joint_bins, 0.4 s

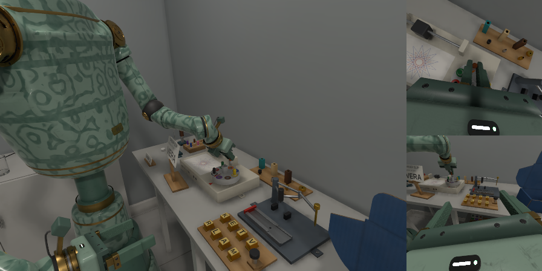R joints -28 25 6 91 147 -67 66, 298 -256 175, 65 76 -8, 75 -61 25, 110. L joints 20 10 -39 82 16 -112 -54, 464 221 128, 37 52 -77, 81 -59 -1, 10. Torso joints 517. Base. Camera 543 -630 543, -19 92 -35, 98 18 -8

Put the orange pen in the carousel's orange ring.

128 128 128 128 128 128 128 255 129 128 127 125 127 131 128 0 128 128 128 128
